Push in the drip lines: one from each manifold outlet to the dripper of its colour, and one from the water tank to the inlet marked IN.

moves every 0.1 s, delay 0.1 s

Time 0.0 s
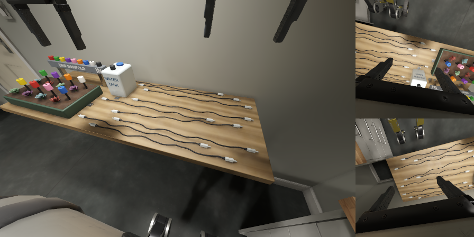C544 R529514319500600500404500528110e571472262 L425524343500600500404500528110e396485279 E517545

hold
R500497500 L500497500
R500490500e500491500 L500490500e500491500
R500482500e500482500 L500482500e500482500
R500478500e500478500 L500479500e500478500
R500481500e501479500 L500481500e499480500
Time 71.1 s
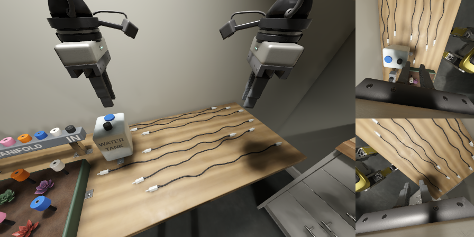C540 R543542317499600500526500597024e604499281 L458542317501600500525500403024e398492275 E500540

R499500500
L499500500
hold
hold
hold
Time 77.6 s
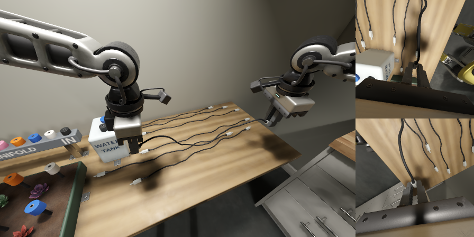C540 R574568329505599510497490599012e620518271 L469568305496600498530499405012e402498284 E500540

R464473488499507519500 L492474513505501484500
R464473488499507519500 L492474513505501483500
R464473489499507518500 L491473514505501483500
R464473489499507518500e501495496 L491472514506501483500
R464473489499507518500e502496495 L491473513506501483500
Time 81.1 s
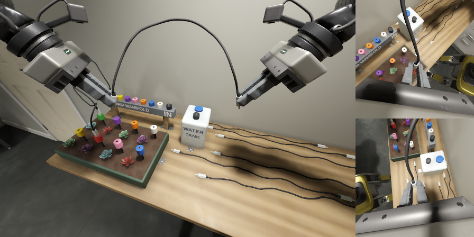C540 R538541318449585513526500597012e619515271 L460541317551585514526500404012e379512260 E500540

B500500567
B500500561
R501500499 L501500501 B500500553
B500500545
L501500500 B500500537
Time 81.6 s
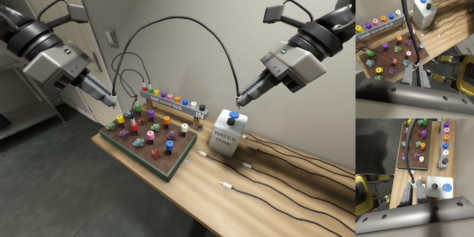C540 R538541318449585513526500597012e620515269 L461541318551585514526500404012e379512262 E500540

B500500529
B500500519
R501500500 B500500509
L501500501
hold
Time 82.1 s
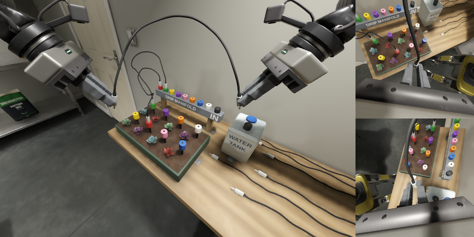C540 R539541318449585514526500597012e621515267 L461541318551585514526500404012e380512264 E500540

hold
hold
R497501505500501501500 L499502502500499499500
R493503513501503502500 L497504506501498498500
R486506525502507503500 L494508512502495497500
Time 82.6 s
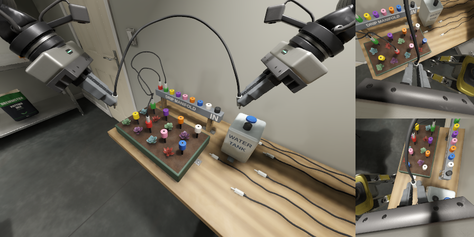C540 R538541319448585514526500597012e620515268 L461541318551585514527500404012e380512264 E500540

R479508536503509504500 L492511517502493496500
R475509544504511505500 L491514520503492495500
R473510548504513505500 L490516522503491494500
R472510550504513506500e477496527 L490516523503490494500
R472510550504513506500 L489516523504490494500
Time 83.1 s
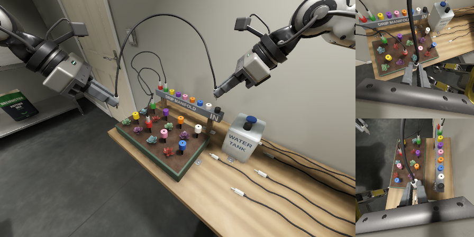C540 R526546340446579528544498590012e610514282 L456549328556579526540502409012e377518262 E500540

R473510550505513506500 L489516523504490494500
R473510550505514506500 L489516523503490494500
R473511550504513506500 L490516523503491494500
R474512548504512506500 L490517522503492494500
R476515545504511505500 L490519520503492495500
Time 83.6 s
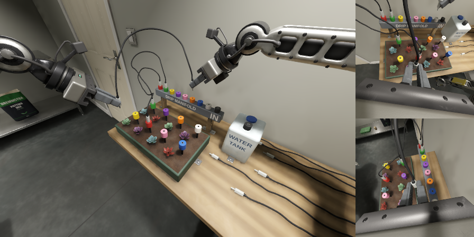C540 R511552367446571546564498577012e594515296 L451557341558571540556501417012e376523260 E500540

R478517541503510504500e467506519 L490521518503493496500e499504500
R481518536503508504500 L492522515502494496500
R484517530503506503500 L493521513501496497500
R489513521502504502500 L496516509501497498500
R494508513501503501500 L497509506
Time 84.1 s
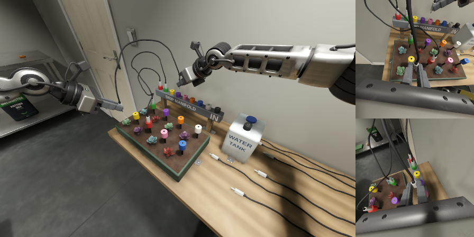C540 R501561386449565557574500567012e579521304 L446569349558565549564500424012e376526261 E500540

R498504505 L499504502
hold
R500500500
hold
hold
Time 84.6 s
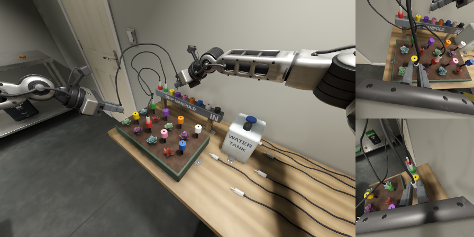C540 R499563388450564558576500565012e577521305 L446570350558564550565500424012e376526262 E500540

hold
hold
R498502503 L503502503
R495504507 L506504506
R491507511 L511507510
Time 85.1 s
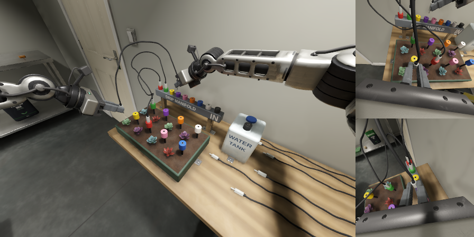C540 R499563389450564558576500565012e576522306 L447571351558564550565500424012e377526264 E500540

R488509514 L515509512
R488508515 L515509512
R489507513 L513506511
R492504509 L509503508
R496502506 L505502505
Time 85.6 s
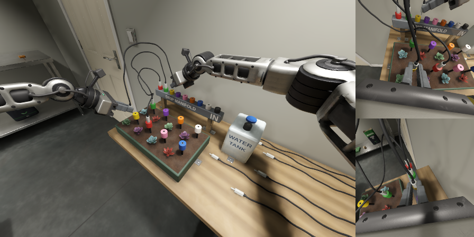C540 R493567396450564558576500566012e566527308 L454574357558564550565500424012e381526272 E500540

R499500503 L502501502
hold
R500501500 L500502500
R500504500 L500504500
R500508500499500500500 L500508500
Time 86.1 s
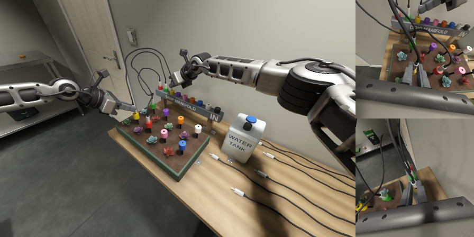C540 R492568397450564558576500565012e565528308 L454575358558564550565500424012e381526273 E500540

R500510500 L500510500499500501500
R500511500499501499500 L500510500
R500512500 L500511500
R500512501 L500510500498500501500
hold
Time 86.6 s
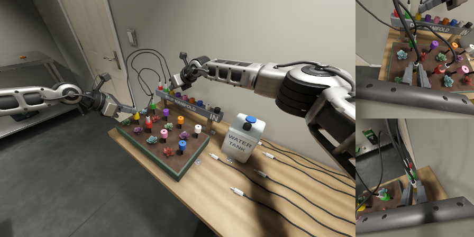C540 R492570397450564558576500565012e564529309 L454578358558564550565501424012e381527274 E500540

L500509500
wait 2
R501514500497500498500 L499512500
R501518500 L499516499497500502500
R501522499496500497500 L499519499
R501525499 L499522499496500503500
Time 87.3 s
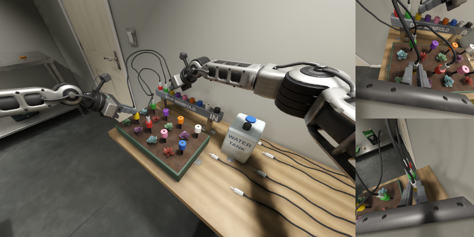C539 R492570398450564559576500565012e564530310 L454578359558564551566501425012e381527274 E500540

R501529499494500496500 L498525499495500504500
R502531498 L498526499
R502528498494499496500 L498525499494501504500
hold
hold
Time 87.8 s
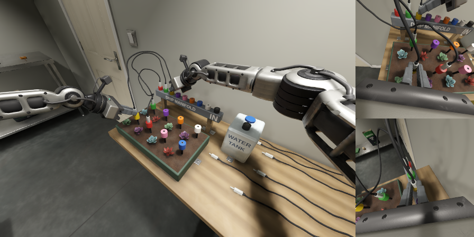C539 R492572398450563559576500565012e563531310 L454580359558563552566502425012e381528275 E500540

L498525499494500504500
R501524498494500496500 L498521499
R501519499495500496500 L498517500495500503500e503497504
R500514499496500497500 L499513500496500502500e502497503
R500509500497500498500 L499508500497500501500e501497501
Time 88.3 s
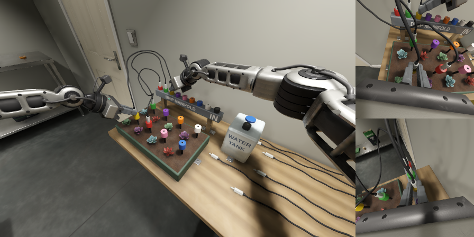C539 R492571398450564559576500565012e564530309 L454579358558564551566501425012e381527274 E500540

R500505500498500499500 L500504500
R500501500499500499500 L500501500499500500500
R500500500 L500500500
L500500500499500500510
R500500500500500500500 L500500500499500500506
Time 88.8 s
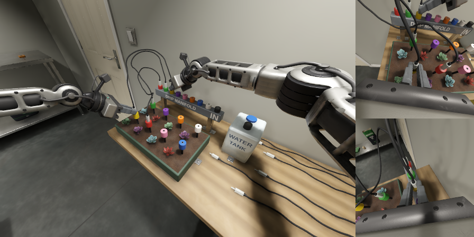C540 R492571397450564558576500565012e565529308 L454578357558564551566500425015e382526273 E500540

L500499500
L500498500
L500497501
hold
L500500500
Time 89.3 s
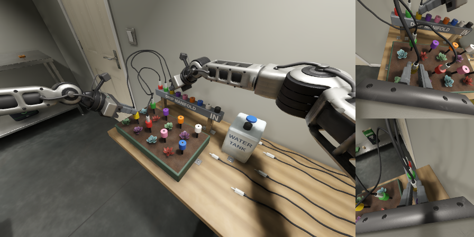C540 R492571397450564558576500565012e565529308 L454578358558564550566500425018e382525273 E500540

L500500500500500500482
hold
hold
hold
hold
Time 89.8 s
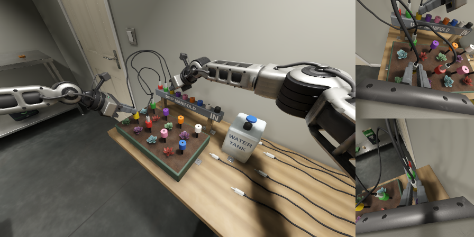C540 R492571397450564558576500565012e565529308 L454578358558565550566499425012e382525273 E500540

hold
L500505500500500501500
L499509499
L499513499499500502500
L499518499497500503500
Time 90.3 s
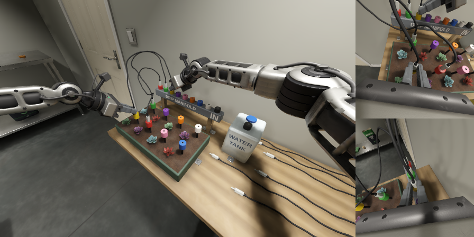C540 R492571397450564558576500565012e564530309 L454578358558564551566500425012e381526273 E500540

L498522499
L498525499495500504500
L498526499495500504500
hold
hold
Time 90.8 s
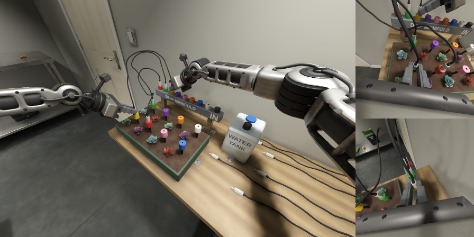C540 R492571397450564559576499565012e564530309 L454578358558563551565501424012e381526274 E500540

hold
R499499500 L498522499495500503500
L498517499496500503500
L499512500497500502500
R500498500 L499507500497500501500
L500502500498500501500
L500498500499500500500
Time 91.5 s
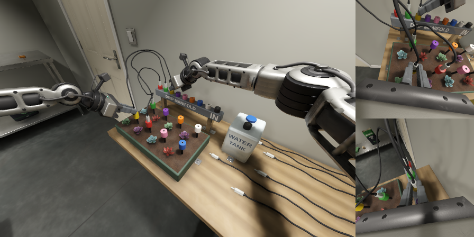C540 R492571397450564558576500565012e564529308 L454577358558564550565500424012e381526273 E500540

hold
L500497500
hold
R500498500501500501500
hold
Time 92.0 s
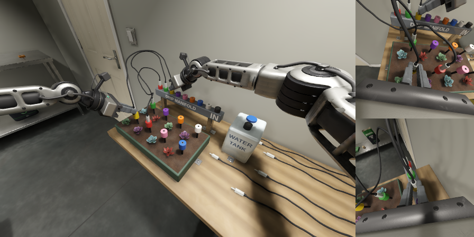C540 R492571396450565558576500565012e565529308 L454577357558564550565500424012e381526273 E500540

hold
R499498500501500500512 L500497500501500499512
hold
hold
R501503500
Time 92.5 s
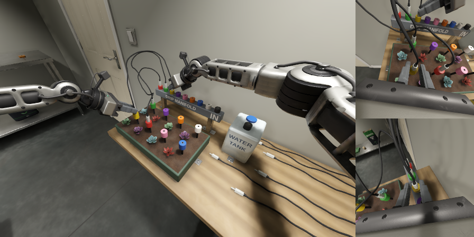C540 R492570397450564559576500565024e564529309 L454576358559563551565500424024e381526273 E500540

hold
R502500499 L499501498
R503497496 L497498497
R506493493 L493493494
R509489489 L489488491
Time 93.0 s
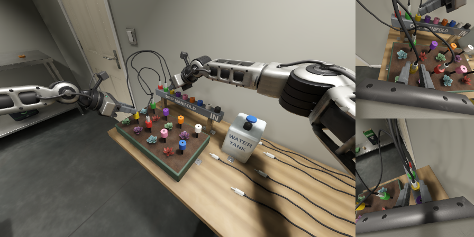C540 R493569396450564558576500565024e566528308 L454576357559564550565500424024e381526272 E500540

R513483484499499499500 L487482487499500502500
R516478478498498498500e526477491 L486477484498501503500
R520473474497497496500e527475489 L487473482497503505500
R521470470495495493500 L489470480496504507500
R522471467494493491500 L493468480496505508500
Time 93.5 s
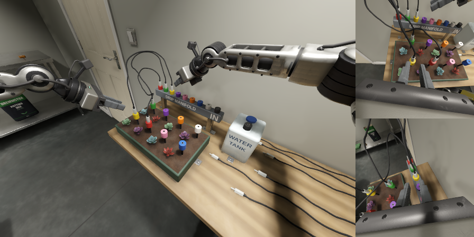C540 R503557383452569554573498568024e580517303 L446563348555569546563501422024e376523262 E500540

R523472464494492491500 L496470480495505509500
R524478461493492490500 L500476480494506511500
R524485460492491488500 L505482480493507512500
R524491459492490487500 L508488481493507513500
R524495457491490487500 L510491482493507514500e511479513
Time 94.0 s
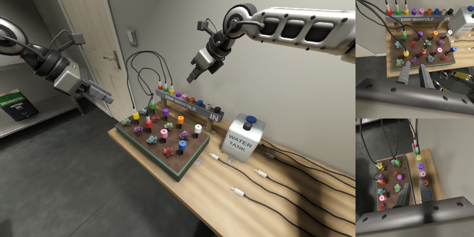C540 R514547365459582539562494578024e590509297 L446551338546582533554504416024e377518262 E500540

R525497456491490486500 L511492481493508514500e513478514
R526497457491489486500 L511492481493508514500e514479514
R526496457491489486500 L510492481492507513500e516480514
R525496457491490487500 L510492482492507513500
R525496456490490487500e509490487 L511492481493507514500
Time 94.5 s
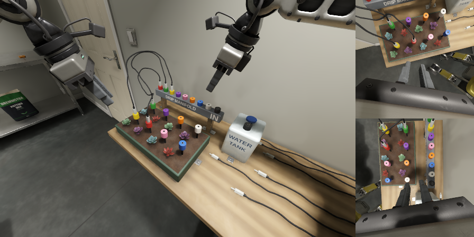C540 R528545342475595520545493589024e598504289 L452547328527595516541504409024e384507269 E500540

R526495457490490486500 L511491481493508514500
R525495459491490487500 L510491482493507513500
R522496463492491488500 L509493485494506511500
R517497472494493491500 L507494489495505509500
R511498482496495494500 L504496492497503506500
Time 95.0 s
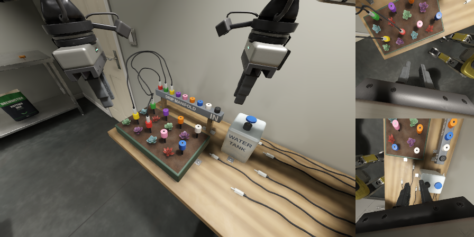C540 R541542320496600503528499596024e604500282 L457542318503600502528501404024e396496277 E500540

R506499490497497497500 L502498496498502503500
R502499496
hold
hold
hold
B500500497
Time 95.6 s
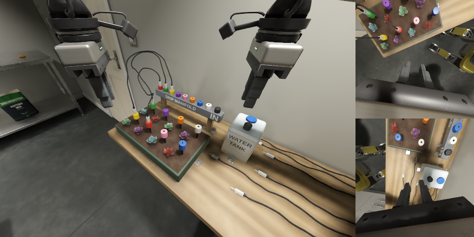C540 R543542317499600500525500597024e604500281 L458542317501600500526500403024e397495278 E500540

B500500489
B500500478
L501500500 B500500467
R501500500 B500500457
L501500500 B500500448
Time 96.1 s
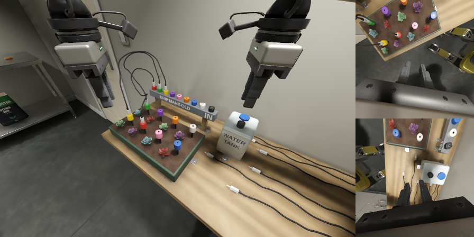C540 R543542318499600500525500597024e604500281 L458542317501600500526500403024e398495278 E500540

R501500500 L501500500 B500500440
B500500433
R501500499500501500500 B500500427
B500500423
B500500420
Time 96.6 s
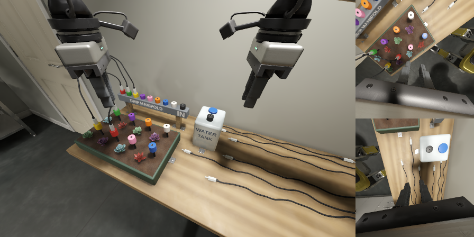C540 R543542317499600500526500596024e606500278 L458542317501600500526500403024e399495281 E500540

B500500420
B500500420
L500500500 B500500422
B500500426
B500500432
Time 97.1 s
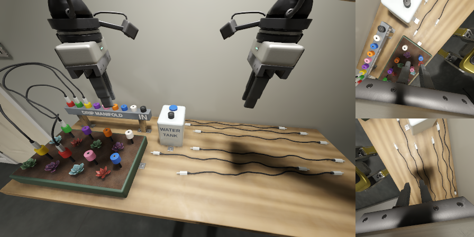C540 R543542317499600500526500596024e606500278 L458542317501600500526500403024e399495281 E500540

B500500438
B500500446
B500500455
B500500465
R499500501 B500500475
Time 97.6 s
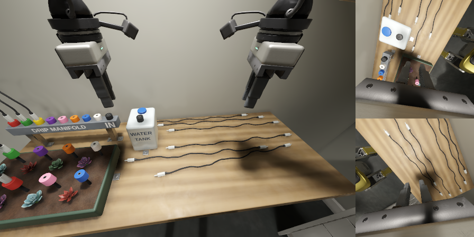C540 R543542317499600500526500596024e605500280 L458542317501600500526500403024e398495279 E500540

L499500500 B500500486
R499500500500499499500
R499500500 L499500499
hold
L500500500
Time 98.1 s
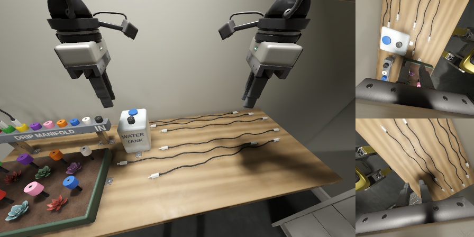C540 R543542318500600500525500597024e604500281 L458542317501600500526500403024e398495278 E500540

hold
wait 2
R505503502500499499496 L502503499500500501496
R511508504500497497500 L504508498499500503500
R522516507500495493500 L507516496498500507500
R531522511500493490500 L509522494497500510500
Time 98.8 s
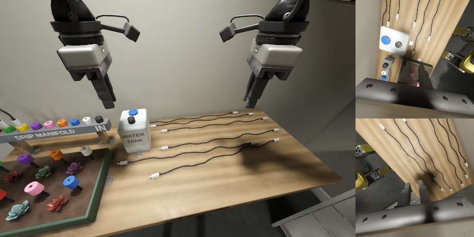C540 R545543318502600500524500597020e605501281 L459543317499600500526500403020e399495279 E500540

R539527514500491488500 L512526492497499511500
R543529516501490487500 L513529491497499512500
R544530517501489486500e509511496 L514531490496500513500
R544530517501489486500 L514531490496500514500
R544530517501489486500 L514530491496499513500e538501520
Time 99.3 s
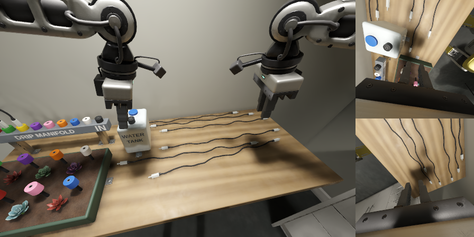C540 R567559327526597503504495600020e610508280 L466559312475597493527499404020e415495291 E500540

R544530516500489486500 L514530491497499513500
R544530516500489486500 L514530491497500513500
R543530517501490486500 L514530491496500513500
R542530517501490487500 L513530492496499512500
R539530516501491488500 L513530492497499510500
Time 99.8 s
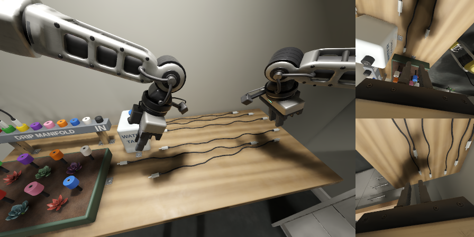C540 R589574335546588510486496599020e613515278 L472574308454588487527500404020e432498299 E500540

R535531514501492490500e503509499 L512531493498500509500
R530531512501494492500e502511501 L511531493498500508500
R526528511501495494500e502517502 L509529494499500506500
R522525509500496495500e504518499 L508525495499500504500
R515518506500497496500 L506519497499500503500
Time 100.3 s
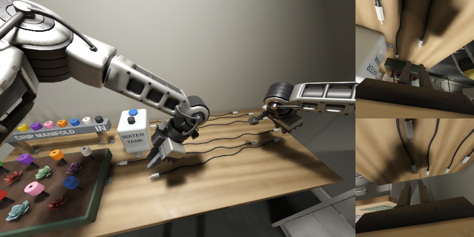C540 R607590342559579518472499596020e615522278 L478590304441579483528500404020e450510305 E500540

R509511504501498498500 L503511498
R504505501501499499500 L501505499
L500502500500500500500
R500500500 L500500500
hold
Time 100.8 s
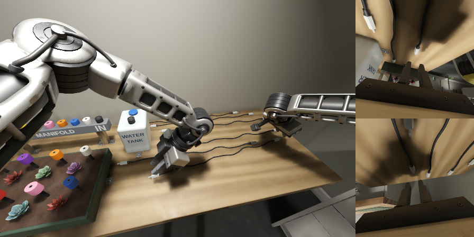C540 R611596344561577520469500595020e616525278 L480596303438576482528500404020e454514306 E500540

hold
hold
R500503500 L500504501
R500508500500501500500 L500508501
R500515500500503500500 L500514500500499500500
R500519500500504500500 L500519501
